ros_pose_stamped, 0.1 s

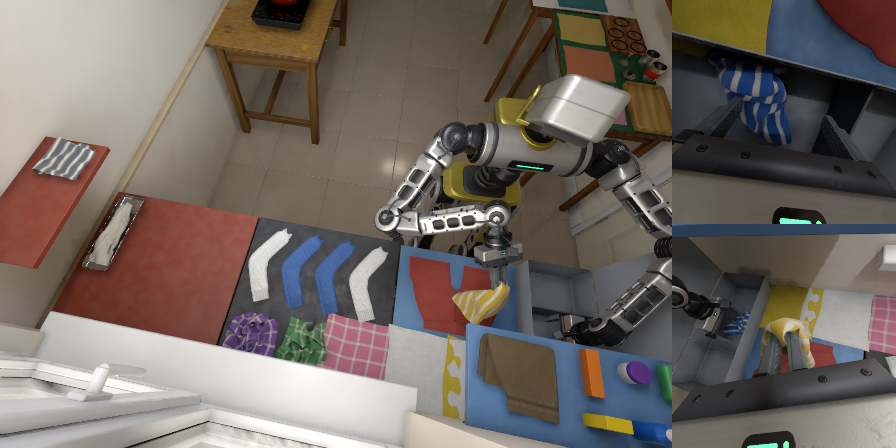R 434 -56 1106, 68 28 -68, 38 -93 -1, 10. L 509 216 868, -1 -13 -99, -100 4 0, 110. Base. Camera 739 -481 1980, -43 -5 -90, -14 99 2
right_pose: {position: {x: 0.4342, y: -0.0558, z: 1.1061}, orientation: {x: -0.899, y: -0.173, z: -0.393, w: 0.082}}
right_gripper: {position: 0.0097}
left_pose: {position: {x: 0.5086, y: 0.2157, z: 0.8681}, orientation: {x: 0.690, y: -0.721, z: 0.043, w: 0.046}}
left_gripper: {position: 0.1095}
base: {forward: 0.0000, left: 0.0000, turn_left: 0.000}

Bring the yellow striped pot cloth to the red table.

right_pose: {position: {x: 0.4343, y: -0.0557, z: 1.1064}, orientation: {x: -0.899, y: -0.173, z: -0.393, w: 0.082}}
right_gripper: {position: 0.0047}
left_pose: {position: {x: 0.5289, y: 0.2135, z: 0.8586}, orientation: {x: 0.690, y: -0.720, z: 0.047, w: 0.048}}
